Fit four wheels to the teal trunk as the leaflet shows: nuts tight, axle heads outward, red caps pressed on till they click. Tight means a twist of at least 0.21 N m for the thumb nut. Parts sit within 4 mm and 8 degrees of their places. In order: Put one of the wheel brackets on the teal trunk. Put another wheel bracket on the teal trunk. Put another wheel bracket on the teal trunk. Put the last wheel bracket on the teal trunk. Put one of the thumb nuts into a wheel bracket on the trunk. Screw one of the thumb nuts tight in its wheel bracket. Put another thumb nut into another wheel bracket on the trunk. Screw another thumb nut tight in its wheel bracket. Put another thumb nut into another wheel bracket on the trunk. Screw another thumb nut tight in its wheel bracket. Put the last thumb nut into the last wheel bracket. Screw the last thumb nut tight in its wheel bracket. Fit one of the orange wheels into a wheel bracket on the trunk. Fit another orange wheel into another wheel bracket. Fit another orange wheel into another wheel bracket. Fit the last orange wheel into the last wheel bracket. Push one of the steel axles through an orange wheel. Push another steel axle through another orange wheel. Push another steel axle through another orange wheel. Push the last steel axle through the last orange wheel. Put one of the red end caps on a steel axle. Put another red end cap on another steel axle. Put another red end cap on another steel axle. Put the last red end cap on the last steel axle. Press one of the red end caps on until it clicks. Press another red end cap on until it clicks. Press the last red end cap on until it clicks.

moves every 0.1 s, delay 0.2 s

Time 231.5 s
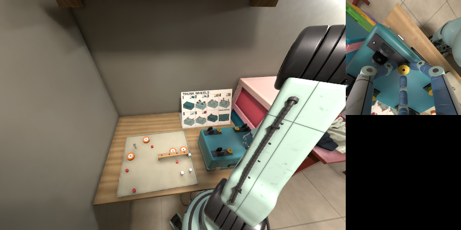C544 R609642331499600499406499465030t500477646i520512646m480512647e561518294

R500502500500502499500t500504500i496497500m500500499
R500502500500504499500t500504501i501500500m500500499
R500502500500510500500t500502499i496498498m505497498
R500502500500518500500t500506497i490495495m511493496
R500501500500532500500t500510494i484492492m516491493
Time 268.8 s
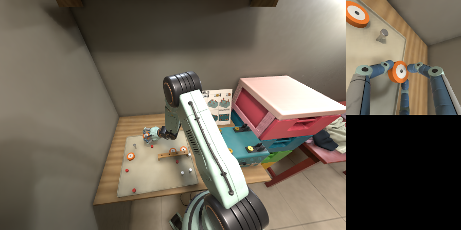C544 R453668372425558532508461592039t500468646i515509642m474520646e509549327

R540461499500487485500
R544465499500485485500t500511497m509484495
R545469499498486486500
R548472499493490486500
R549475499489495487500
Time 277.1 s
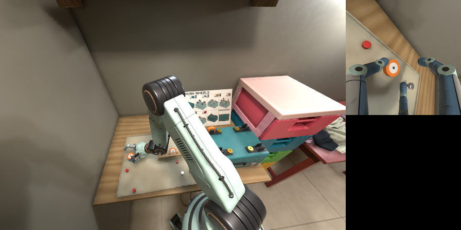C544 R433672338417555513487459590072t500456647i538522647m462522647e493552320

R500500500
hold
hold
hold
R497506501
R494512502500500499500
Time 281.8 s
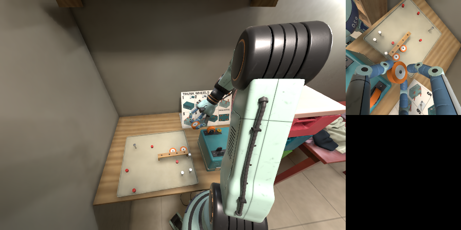C544 R534622358455587482466502594040t500467646i515509642m471518647e542519299

R552494511487515486500
R551496510487515485500m509484495
R551497510487516484500
R552499511487517483500
R552501511488518482500
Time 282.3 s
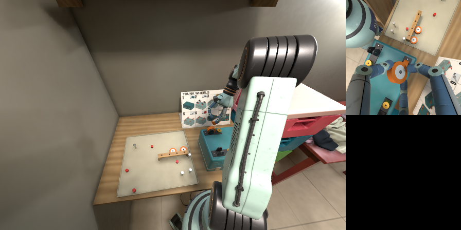C544 R560618363469590471493528596040t500467646i515509642m471518647e550524308

R552502510489519481500
R552504510489519480500
R551507510489519480500
R551510511490520478500
R551514510491520477500
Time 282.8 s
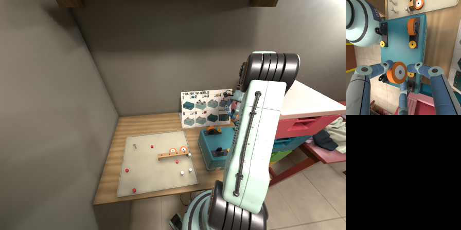C544 R592618369488590458542543580041t500467646i515509642m470517647e561535320

R545518509493518478500
R539521508494515480500
R524521505496510487500
R510520502499504494500
R502512500
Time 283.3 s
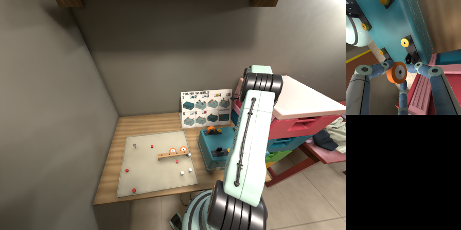C544 R615625373504585447577531556040t500467646i515509642m470517647e572553332

R500504500500500499500
R500500500
hold
hold
R500501501
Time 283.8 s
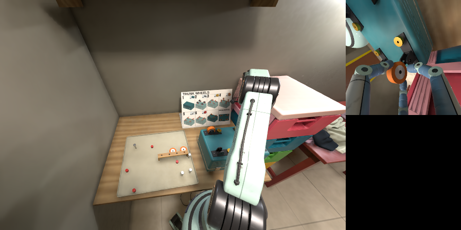C544 R617631373507584446581527552040t500467646i515509642m470517647e573556334

R500502501501500500500
R500503501
R500504500
R500505500
R500505500
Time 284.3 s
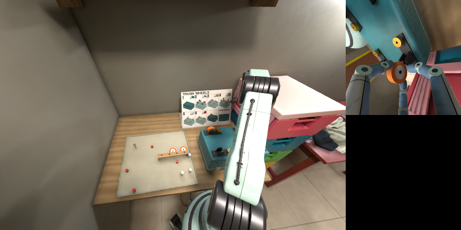C544 R617632374507584447581527552040t500467646i515509642m470517647e573556334

R500504500
hold
R500501500
hold
hold
R500507500501501500500
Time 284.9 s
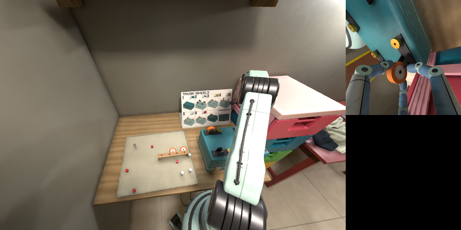C544 R617634374507584447581527552040t500467646i515509642m470517647e573557334

R500513500
R500514500
R500513500
R500511500
R500508500
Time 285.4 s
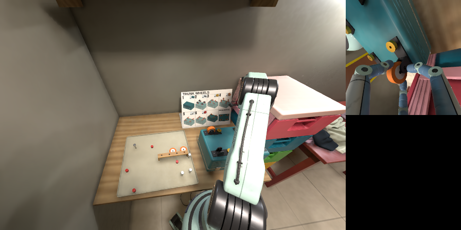C544 R617639374506585447581526552040t500467646i515509642m470517647e574558335

hold
hold
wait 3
Rt500506498m506493498
Rt500499500m501500500
R500499500t500498500i502501500m498501500
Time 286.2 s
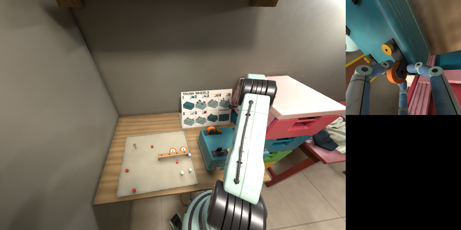C544 R617642374506585447581526552041t500467646i515509642m470517647e574559335

R500497500t500496500i504502501m496501500
R500488500t500490500i515509503m490504500
R499479500t500490500i518510504
R495474500t500494500i517510504m496503500
R488474499500499500500i511506502
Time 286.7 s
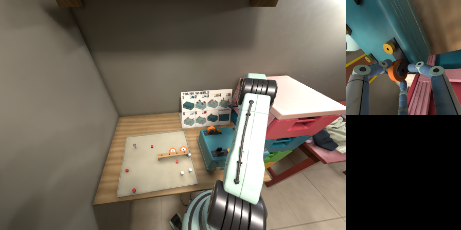C544 R617641374506585447581526552046t500464647i517510642m467519647e574558335

R472478498499496502500i506504501
R456484498499492504500i504502500
R448490498498483508500
R446494497496474511500
R446498497494465514500
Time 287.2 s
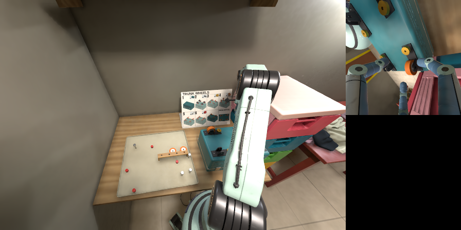C544 R605627373507585448577528557071t500456647i537521646m462522647e565548331

R447501497493459516500
R449503498491459517500
R450505497488459517500
R452507497486459517500
R454508497485460517500
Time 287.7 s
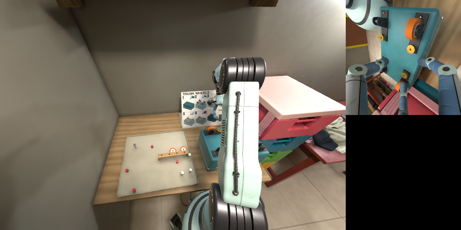C544 R579626371520583447524548584072t500456647i538522646m462522647e547539327

R453510497483460517500
R454512496482460517500
R455513496480462517500
R455514496478463516500
R455517496477464516500
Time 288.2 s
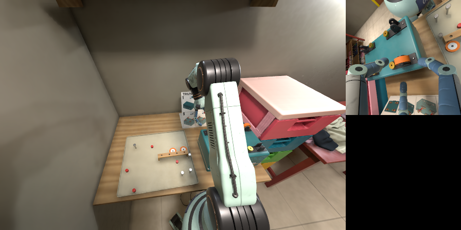C544 R551631369539575447440565547072t500456647i538522646m462522647e531541328

R454519495475464516500
R454522494473465516500
R454524493472467516500
R454527493471469515500
R455530493470471514500
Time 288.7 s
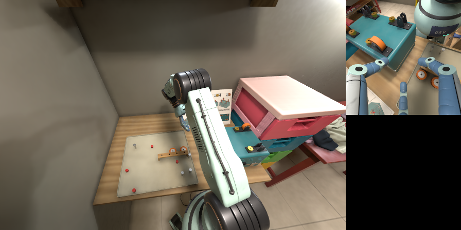C544 R526641367556564448417545467072t500456647i538522646m462522647e513552332

R458534492471474513500
R461536491473477512500
R463539490474480511500
R466540489476483509500
R471541489479486508500
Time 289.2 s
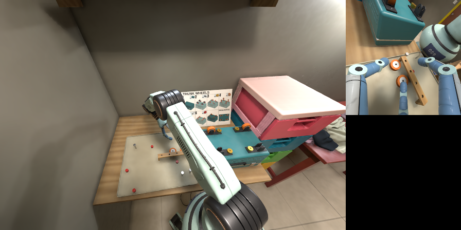C544 R502658362569551449445491417072t500456647i538522646m462522647e494574334

R478538490484489506500
R492527491491494504500
R502516491496497502500
R505506495
R502501499
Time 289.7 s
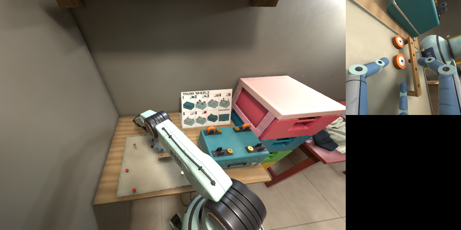C544 R489676357576542451469457415072t500456647i538522646m462522647e484599333

hold
hold
hold
R507502495499500500500
R514505490
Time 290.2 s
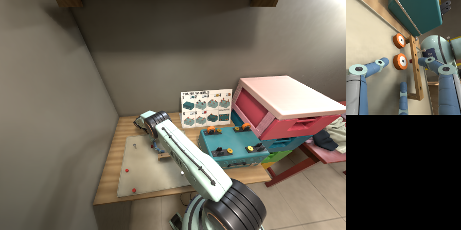C544 R490679355576542451470455416072t500456647i538522646m462522647e484598333

R516505490
R514504492
R511503493
R509502493
R505501496
